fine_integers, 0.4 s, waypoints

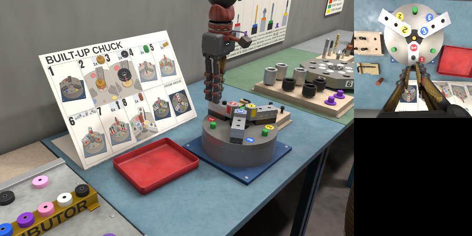R 545 249 151, 0 0 -100, -30 96 0, 17. Camera -93 780 507, 75 -47 -47, -53 -85 1
54454,24902,15067,4699,-31044,1,1705

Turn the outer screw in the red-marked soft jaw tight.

54482,24958,15052,7080,-30575,-5,909
